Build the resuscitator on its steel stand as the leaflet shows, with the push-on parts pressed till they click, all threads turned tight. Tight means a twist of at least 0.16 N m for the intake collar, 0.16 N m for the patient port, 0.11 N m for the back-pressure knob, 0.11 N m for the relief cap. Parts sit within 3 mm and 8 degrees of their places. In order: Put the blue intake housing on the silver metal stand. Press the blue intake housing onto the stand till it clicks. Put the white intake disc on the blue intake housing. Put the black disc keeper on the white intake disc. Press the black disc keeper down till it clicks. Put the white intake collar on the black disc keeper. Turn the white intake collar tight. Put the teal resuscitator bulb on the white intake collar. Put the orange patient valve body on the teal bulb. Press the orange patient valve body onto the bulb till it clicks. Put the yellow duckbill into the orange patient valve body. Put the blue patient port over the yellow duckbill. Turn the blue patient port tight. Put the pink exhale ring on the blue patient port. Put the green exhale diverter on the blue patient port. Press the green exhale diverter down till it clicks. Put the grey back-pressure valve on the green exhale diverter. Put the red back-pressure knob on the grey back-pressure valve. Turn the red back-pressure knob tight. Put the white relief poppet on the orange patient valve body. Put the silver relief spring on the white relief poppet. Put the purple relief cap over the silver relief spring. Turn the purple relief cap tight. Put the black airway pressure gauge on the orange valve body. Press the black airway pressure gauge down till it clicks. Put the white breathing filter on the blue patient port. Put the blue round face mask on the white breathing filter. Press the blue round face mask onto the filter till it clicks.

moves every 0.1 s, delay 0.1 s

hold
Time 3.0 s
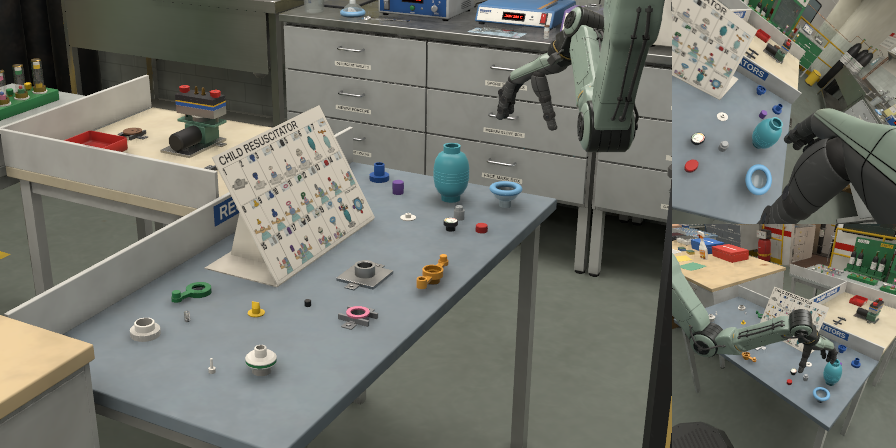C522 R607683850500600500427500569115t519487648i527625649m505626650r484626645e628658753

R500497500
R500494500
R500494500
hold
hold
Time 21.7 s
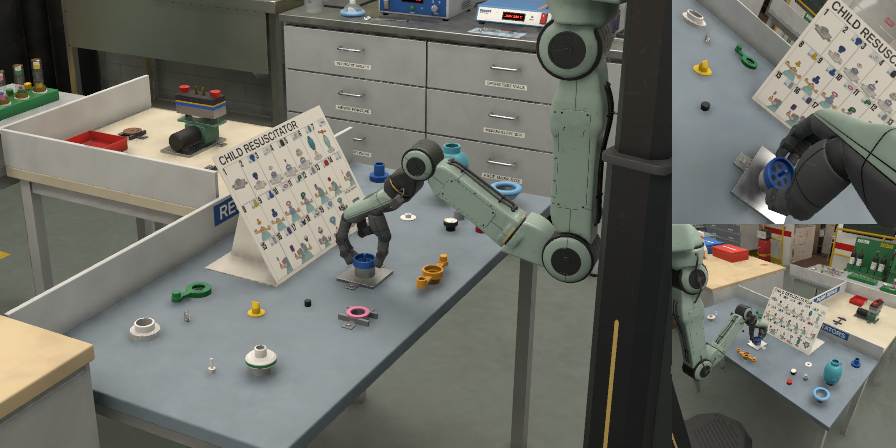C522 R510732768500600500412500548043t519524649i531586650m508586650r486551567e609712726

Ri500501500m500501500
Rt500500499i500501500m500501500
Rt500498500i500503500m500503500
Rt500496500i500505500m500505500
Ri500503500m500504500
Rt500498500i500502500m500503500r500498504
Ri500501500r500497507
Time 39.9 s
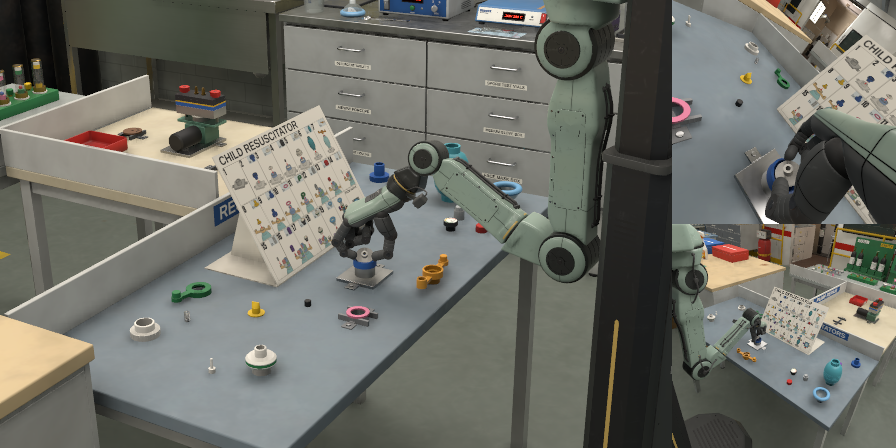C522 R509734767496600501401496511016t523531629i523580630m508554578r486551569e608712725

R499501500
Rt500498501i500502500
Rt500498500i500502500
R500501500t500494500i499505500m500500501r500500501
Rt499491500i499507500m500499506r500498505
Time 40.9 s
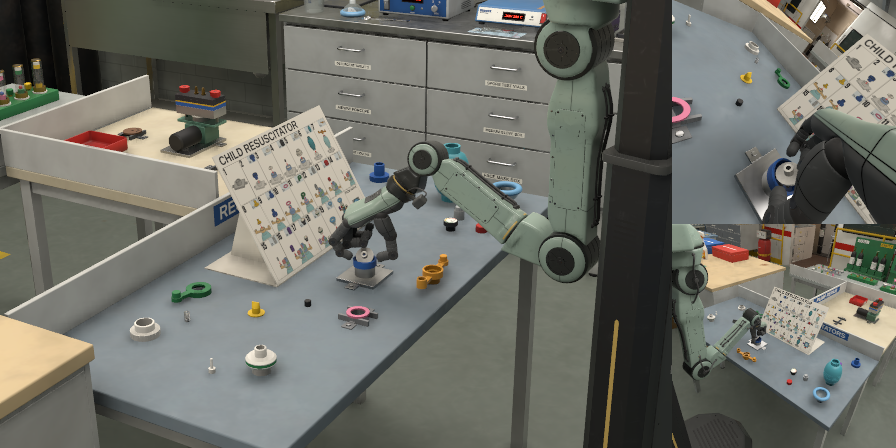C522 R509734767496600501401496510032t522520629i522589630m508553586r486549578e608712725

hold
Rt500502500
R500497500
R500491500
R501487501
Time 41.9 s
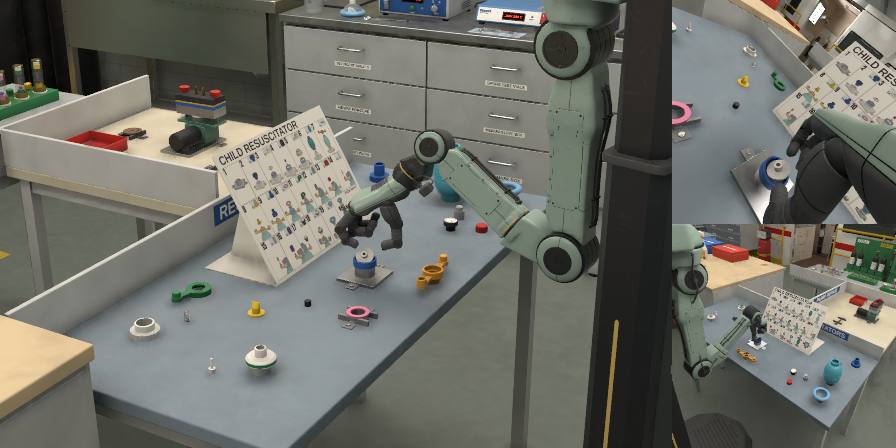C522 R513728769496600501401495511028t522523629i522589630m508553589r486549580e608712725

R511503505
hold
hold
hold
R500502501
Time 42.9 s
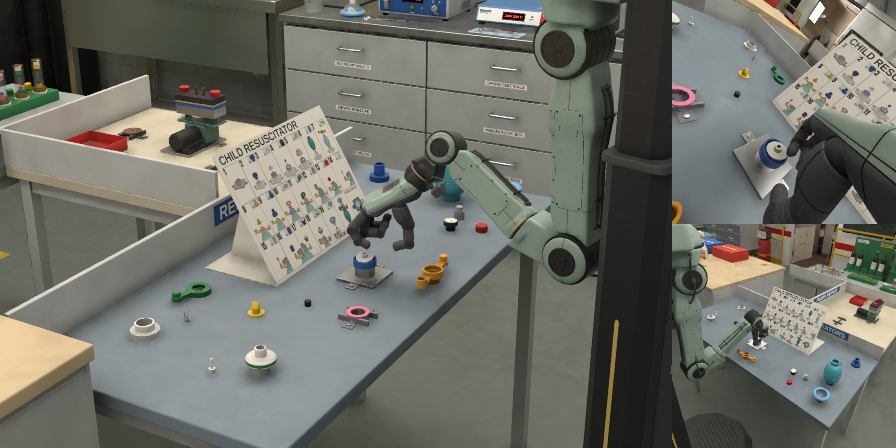C522 R519730773496600501401496510028t522523629i522589630m508553589r486549580e610712723

R501505501
R500504501
R500502500
hold
hold
hold
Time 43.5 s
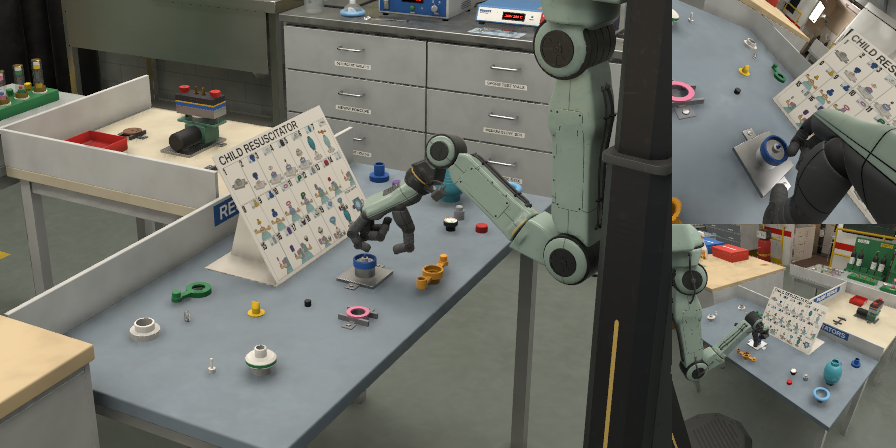C522 R519732773496600501401496511028t522523629i522589630m508553589r486549580e610712722

R500494500
R500487500
R500485500
R500486500
R500491500
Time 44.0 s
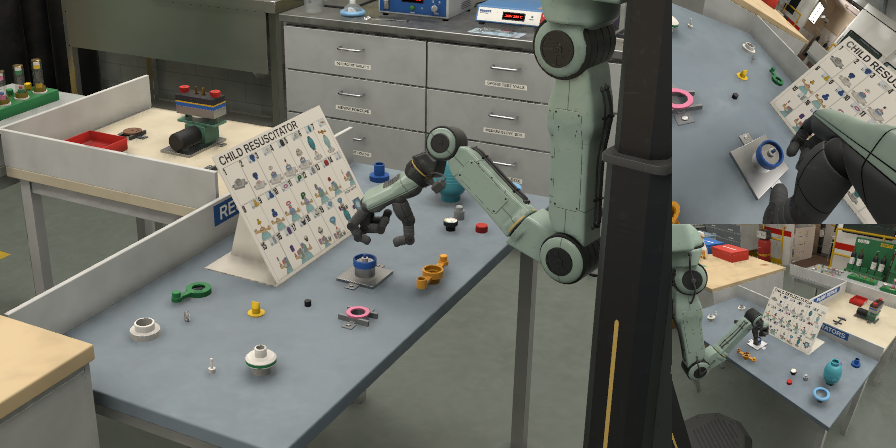C522 R519727773496600501401496511028t522523629i522589630m508553589r486549580e609712724

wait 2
Ri500501501
Rt500498504i500504507m500500505
Rt500489515i501516517m499506527
Rt502475519i502528518m498526549
Rt501468514i505530511m500564553
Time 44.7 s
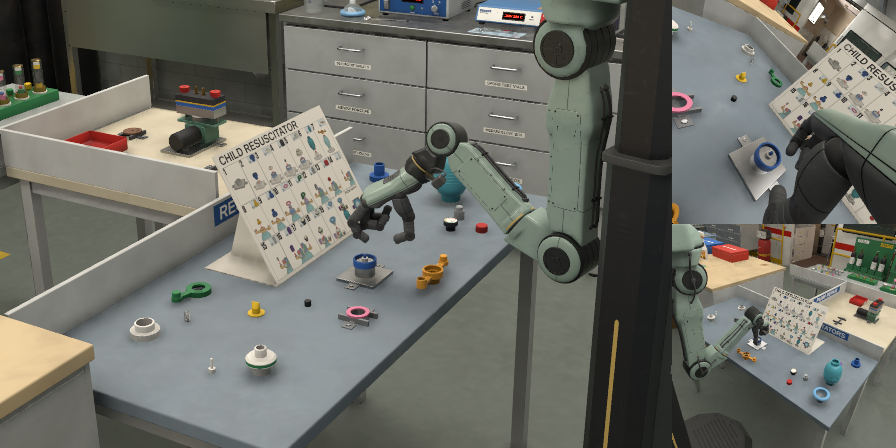C522 R519726773496600501401496511034t522521634i522595638m508552597r486549580e608712725

Rt499475505i506516504m499566534
Rt497487500i507506500m503542511
Rt497495499i504502500m502520500
hold
hold
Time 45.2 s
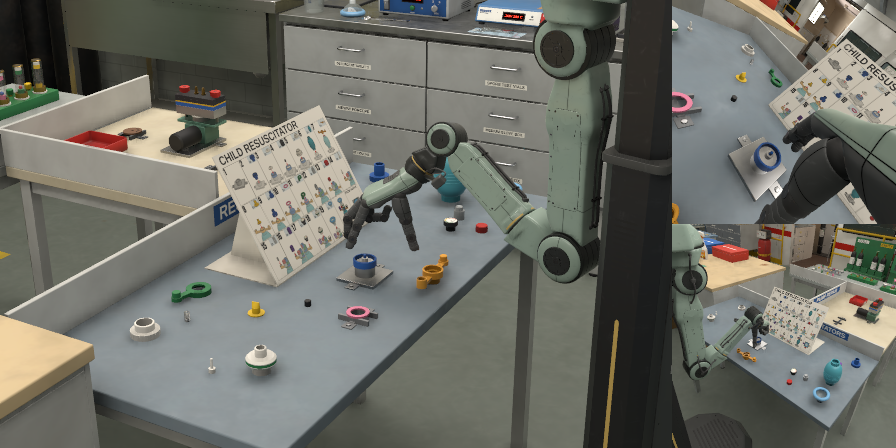C522 R519726773496600501401496511115t521488648i530624650m508620650r486549580e608712725

R495494495t499502501i501499501m500497500
R488488489t500506501i501496500m500492500
R480487482t500509501i500493500m500489500
R473489475500500499500t500511501i500491500m500489500
R467490470t500509501i500490500m500489500
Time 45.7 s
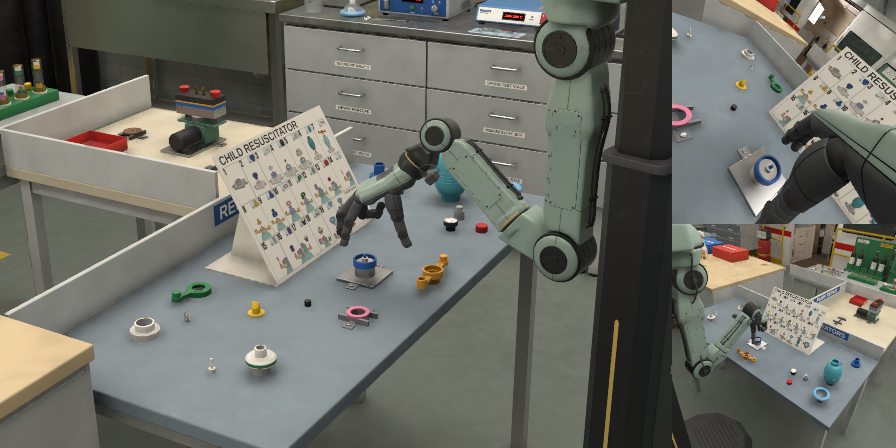C522 R512721767496600501401496511105t520493648i531617650m508616650r486549580e603712728

R465492467499500499500i500490500m500489500
R464495466t500504499i500489500m500489500
R464498466499500499500t500503498i500489500m500489500
R464502467t500506499i500489500m500489500
R465506468t500509500i500489500m500489500
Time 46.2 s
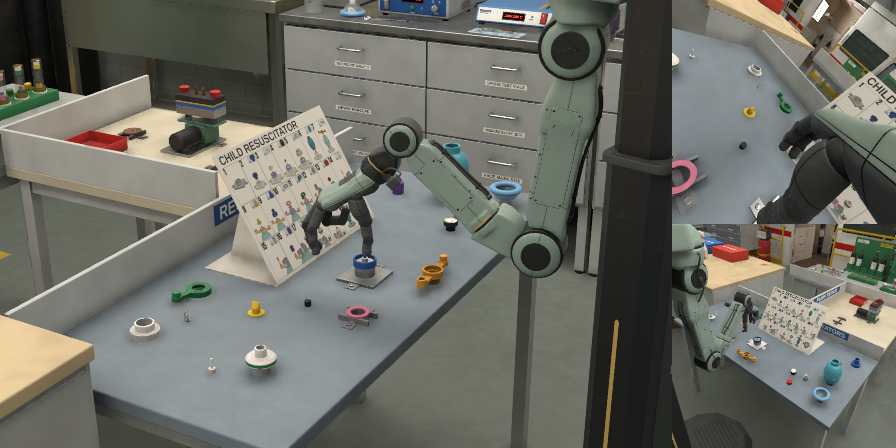C522 R495718751499600501401499511080t520502649i531603650m508601650r486549580e593712731

R470513473499500500500t499510500i500489500m500489500
R477519479t500511500i500489500m500489500
R487522488t500510500i500489500m500489500
R496521496t500510500i500489500m500495500
R500514500t500511500i500494500m500495500
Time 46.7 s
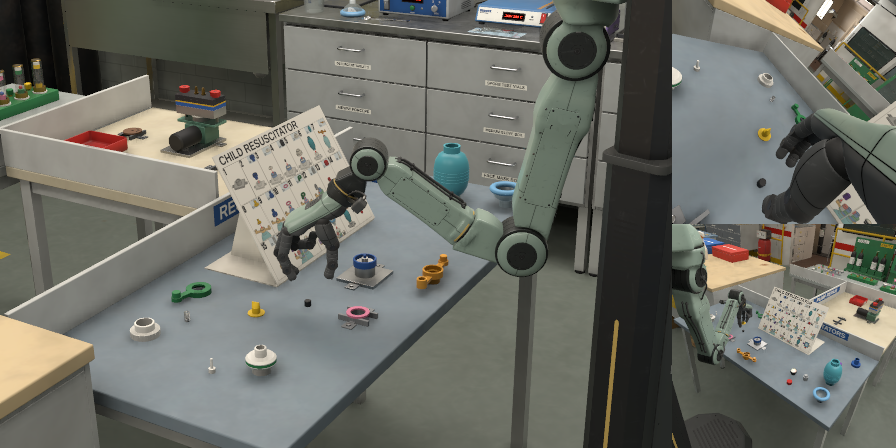C522 R480726737500600500401500511049t520517649i531586650m508584650r486549580e585711730

Rt500511500i500495500m500496500
R500500501500500500500t500512500i500498500
R501500500t500502499i500497499m500498499
Rt500505499i500497499m500497499r500500497
R500501500t500502500i500501500m500501500r501500500
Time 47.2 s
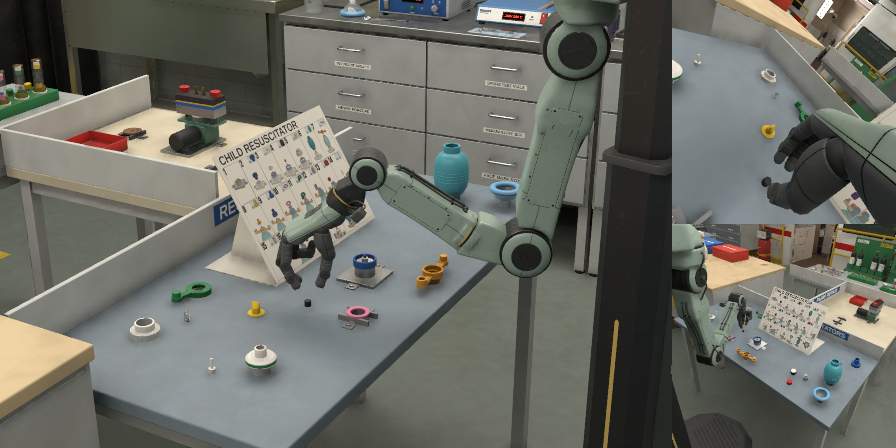C522 R480730737500600500401500511027t520532649i531577650m508578650r486549580e587711730

R500507501t500502500i500501500m500500501r500500501
R501513501t500505499i500499500m500499500r500500499
R501515500t500501500i500501500m500501500r500500501
R500515500i500501500m500501500
R500513500
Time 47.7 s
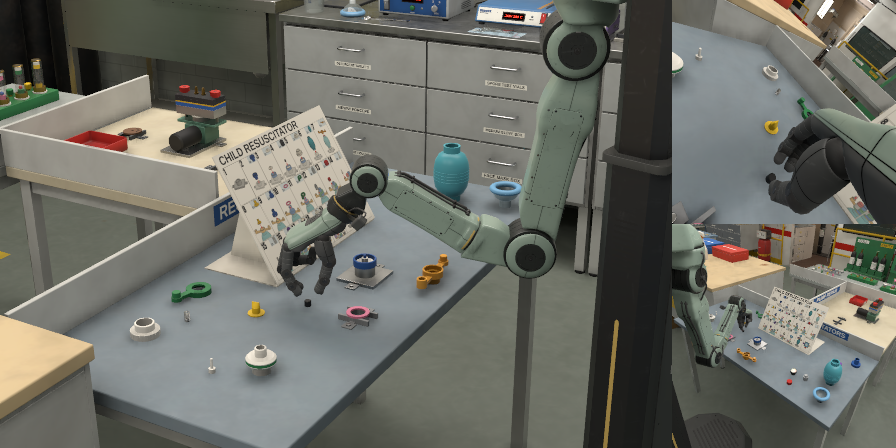C522 R480734737500600500401500511022t520535648i531576649m508576650r487549578e589711730

R500510500
R500507500
R500505500
hold
hold
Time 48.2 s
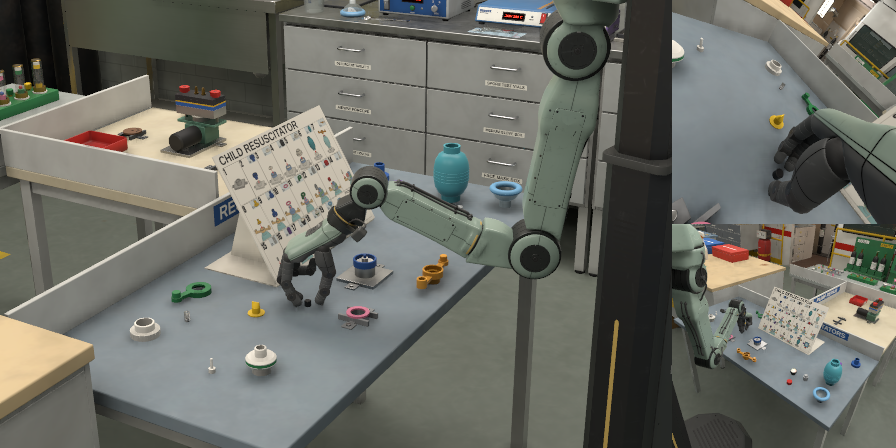C522 R480739737500600500401500511025t520534649i531578650m508578650r487549580e591711730

Rt500502500i500499500m500498500
Rt500505500i500496500m500495500
Rm500495500
Rt500504500i500496500m500495500
Rt500504500i500496500m500495500
Rt500504500i500496500m500495500
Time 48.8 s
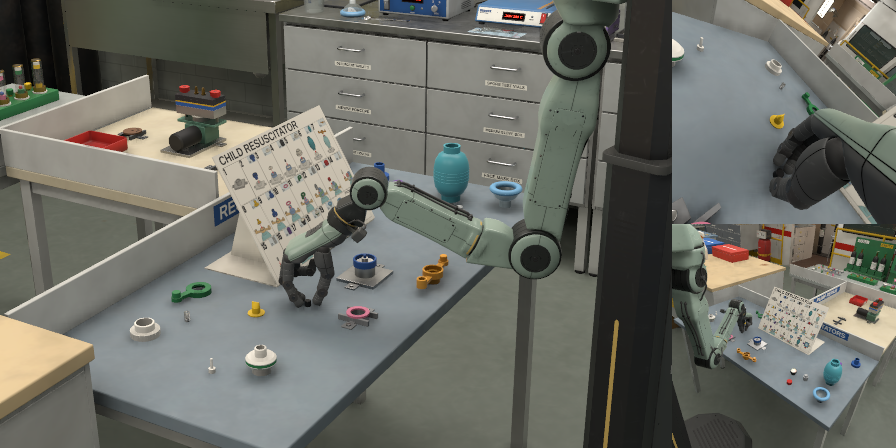C522 R480740737500600500401500511014t520539649i531574650m508572650r487549580e591711730

Rt499504500i500496500m500495500
Rt499504500i500496500m500495500
Rt500504500i500496500m500495500
Rt500499500i500495500m500500499
Rt500503499i500499500m500498499
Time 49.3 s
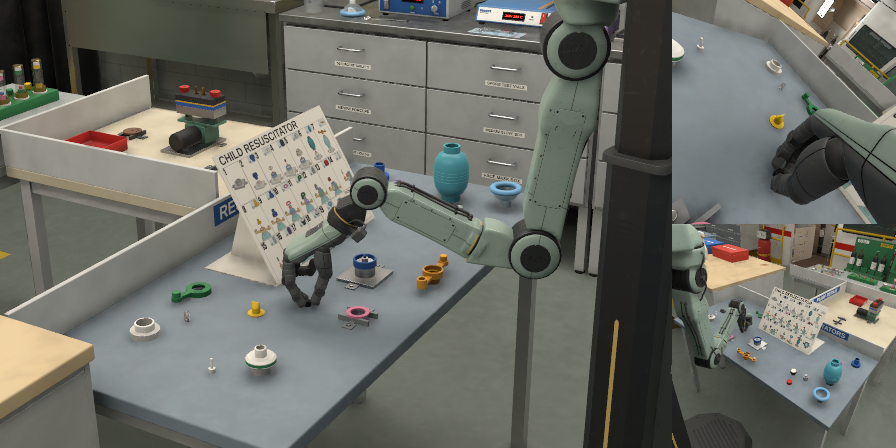C522 R480739737500600500401500511005t520542649i531568650m508566651r487549580e591711730

Rt500507498i499499499m500497498r500500498
Rt501509498m500496499r500500496
Rt501507498m500497499
Ri500497499r500500496
Rr500500497
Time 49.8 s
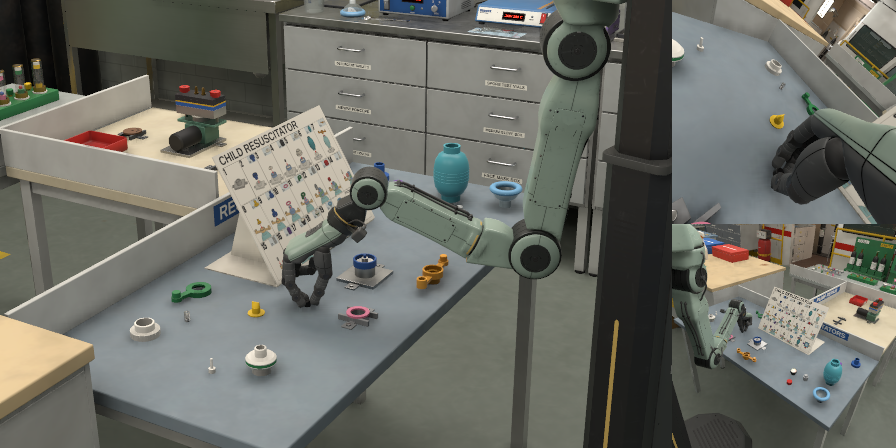C522 R480740737500600500401500511004t520544649i531569650m508566650r487549576e591711730

Rr500500497
R501498500i499497499m499496498r500501497
R501491501
R504483504
R512479513t500505499m500498500r499501499
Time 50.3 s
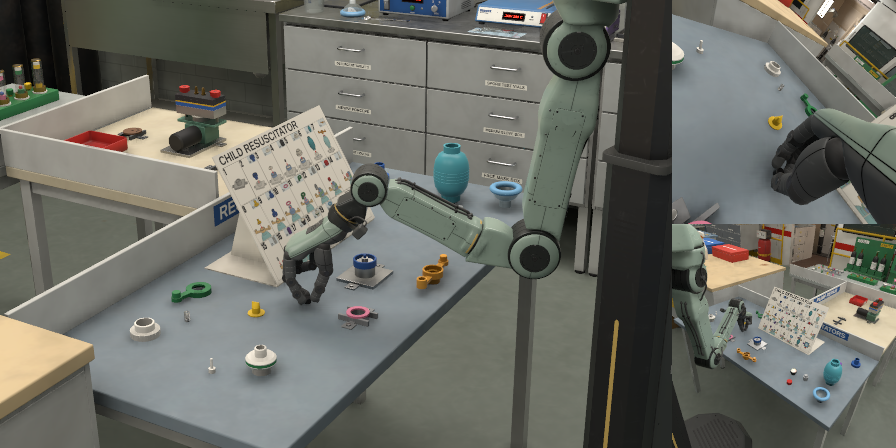C522 R481737738500600500401500511003t520544648i531569650m508565649r487550572e591711730

R520479522
R526481528
R529482531t500506498i499496499m500498499r500500499
R530484532t500507498r500501498
R530486533r500501497
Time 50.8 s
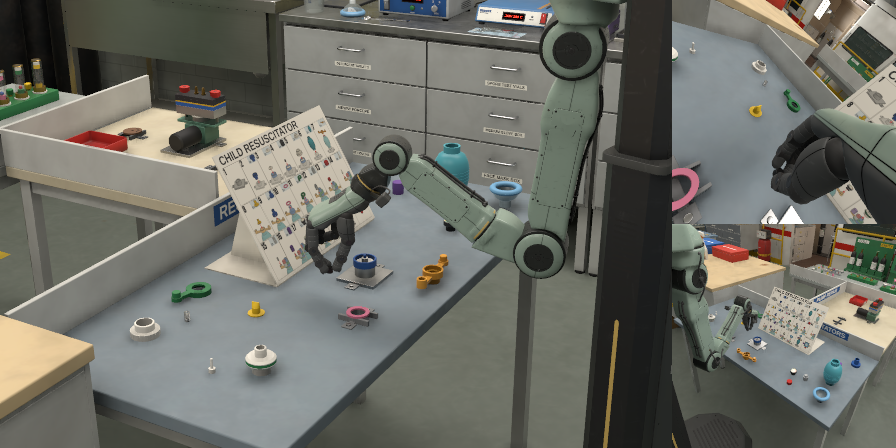C522 R494726751499600500401499511003t520544649i531569650m508565650r486550571e595712731

R530488533t500508498i499495499m500497499
R528491531
R524497526i499495498
R519504520
R510510511
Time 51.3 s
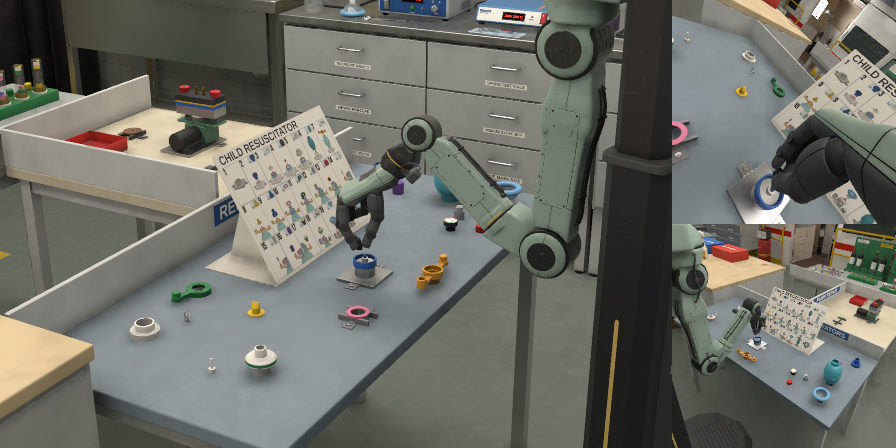C522 R509722767499600499401499511003t519544649i531568650m508565650r486551568e599712731

R503512504t500505498i499497499m500498499
R500509501r500500501
Rr500499502
hold
hold
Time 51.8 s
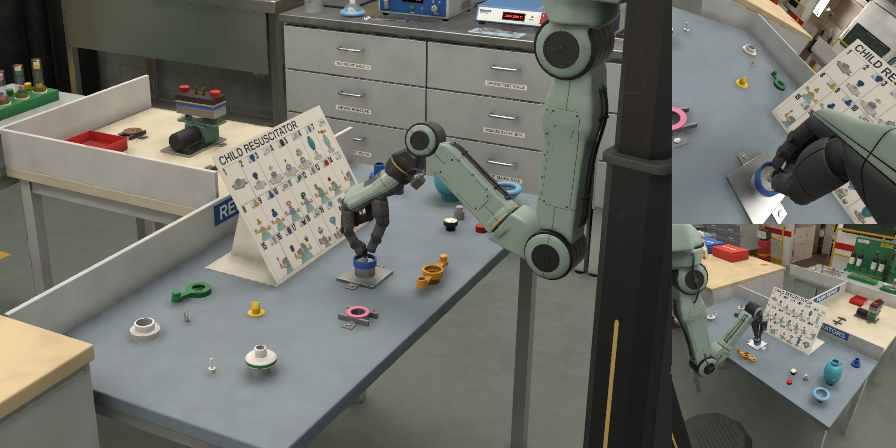C522 R510726769500600500401500511003t519544648i531569650m508565650r486550570e602712729

R500500499
hold
R500502500
R500504500
R500505500
R500504500
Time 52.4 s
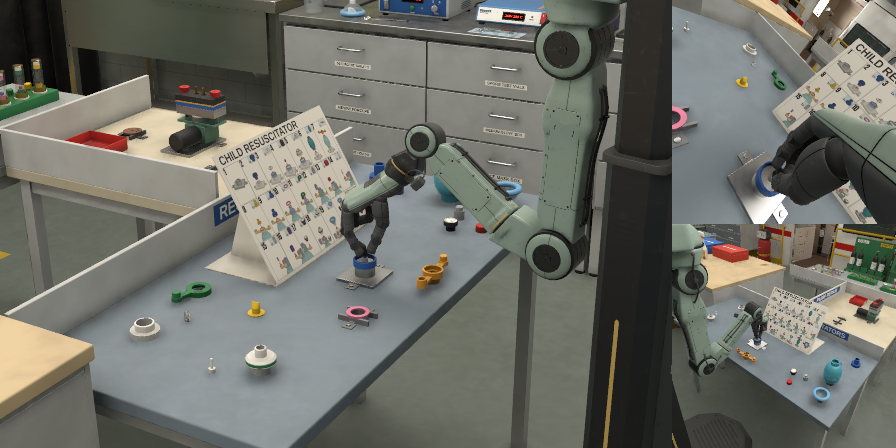C522 R510727769500600500401500511003t519544648i531569650m508565650r486550570e602712729

hold
hold
hold
Rt500503499i500498499m500499499
Rt500501500i500501500m500499500
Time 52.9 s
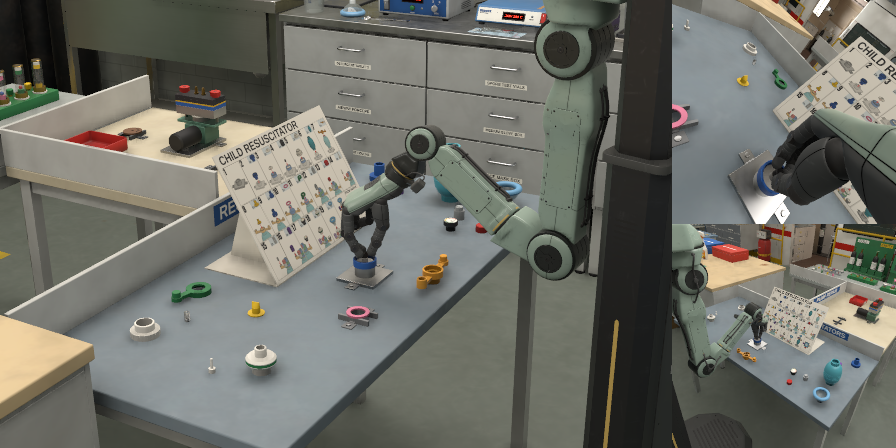C522 R510728769500600500401500511003t519544648i530568650m508565650r486550570e603712729

Rt500499500m500501500
hold
Rt500499500i500501500m500502500
Rt500499500i500502500m500502500
Rt500495500i500506500m500506500
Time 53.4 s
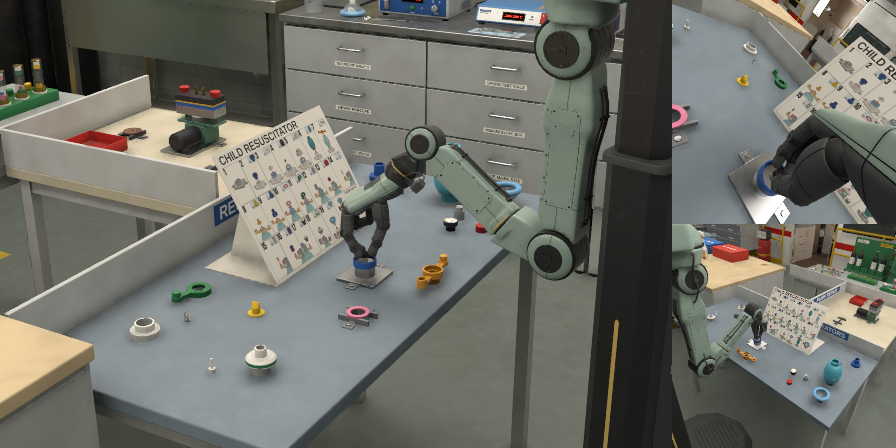C522 R510728769500600500401500511007t519542649i531570650m508566650r486550570e603712729

Rt500493500i500507500m500511500r500499505
Rt500495500i500504500m500509500r500499506
Rt500498500m500505500r500499507
Rr501499505
hold
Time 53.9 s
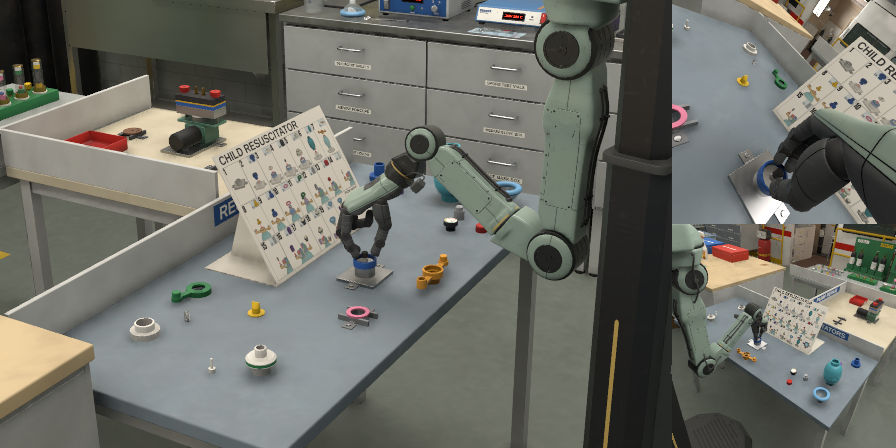C522 R510728769500600500401500511021t519536649i531576650m508576650r486549577e603712729

R500497500r500500502
R500492500r500500501
R497491500
R492494500
R488497500
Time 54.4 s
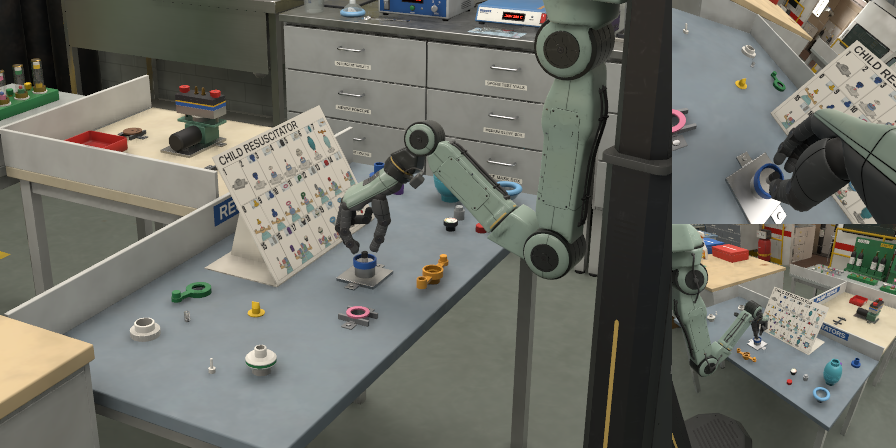C522 R509725769500600500401500511021t519536649i531576650m508576650r487549579e601712730

R487498501
R490500501
R496502500
R499502500
R500503500
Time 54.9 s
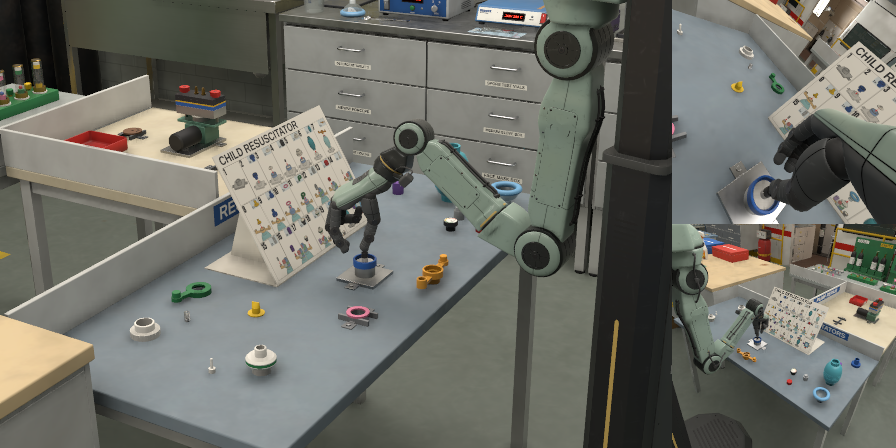C522 R504725769500600500401500511021t519536649i531576650m508576650r487548579e597712732

R501505500
R502508500
R502511500
R502514500
R502517500
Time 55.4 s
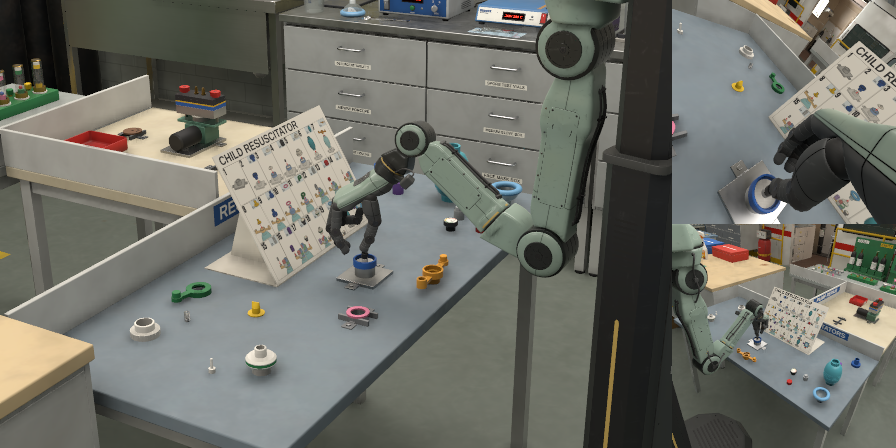C522 R505725769500600500401500511019t519538648i531576650m508576650r487548579e598712732

R502521500t500498501
R501522500t500497502
R501522500t500495502
R500522500
Rt500493503
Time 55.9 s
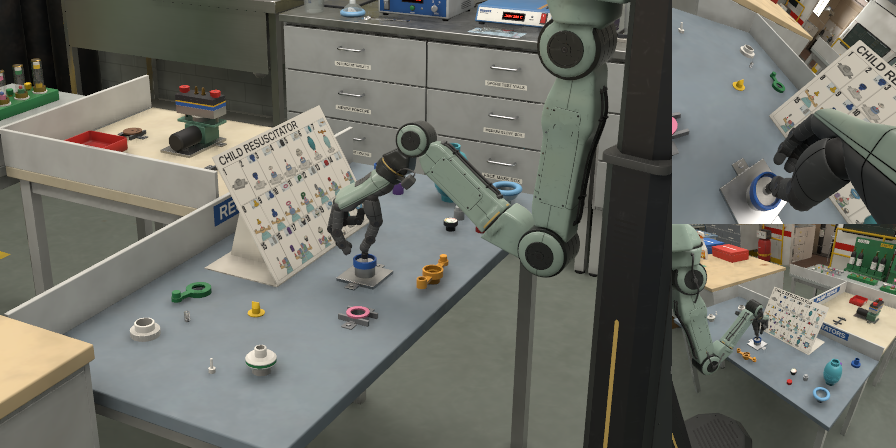C522 R506726769500600500401500511016t520541647i531576650m508576650r487548579e598712732

Rt500492503
R500519500
R499514500t500491503
R498509500t500490503
R498504500
